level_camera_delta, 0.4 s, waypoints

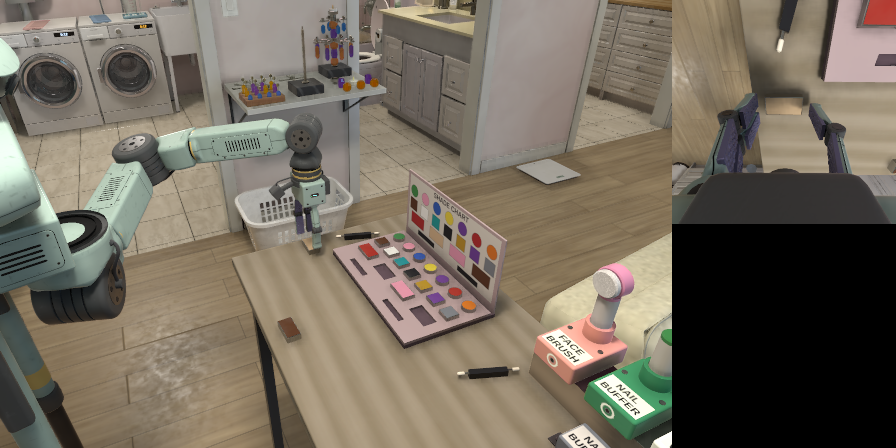R -77 611 966, 0 100 0, 40 0 -92, 64. Base. Camera 1492, -2 52 85, 100 3 0

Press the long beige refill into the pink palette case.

R500515500500498500474
